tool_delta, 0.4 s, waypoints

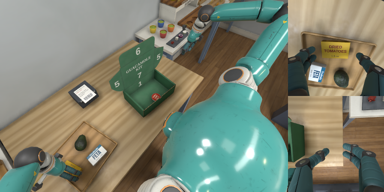R 253 573 720, -14 98 12, 64 0 77, 34, tips 0 -26 145, 12 25 146, -12 25 147. L -342 684 79, -1 100 1, -90 -1 43, 105, tips 0 62 146, 12 -60 147, -12 -60 147. Base. Camera 1564, -1 83 56, 100 1 0

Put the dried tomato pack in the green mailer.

R501499500500501501501t500500500i500500500m500501500 L500500530500500500501t500499500i500500500m500500500 B500500500
